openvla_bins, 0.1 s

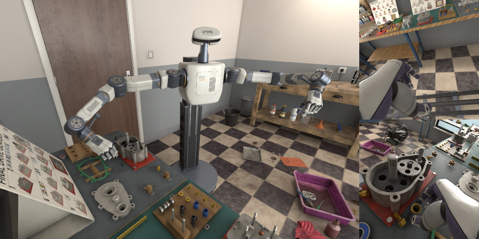R -333 176 845, 16 71 69, 89 19 -41, 12, tips 15 27 124, 15 64 125, 6 43 74, -10 40 66, -21 39 60. L 679 -33 950, -30 82 48, 33 -38 86, 41, tips 15 -8 124, 15 -85 126, 7 -44 74, -10 -40 66, -22 -39 60. Base. Camera 1379, 1 -91 -41

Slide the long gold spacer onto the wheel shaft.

128 128 128 128 128 128 0 128 128 128 128 129 128 128 128 128 128 128 128 128 128 128 128 128 128 128 128 128 110 128 128 128 128 128 128 128 128 128 128 128 128 128 128 128 128 128 128
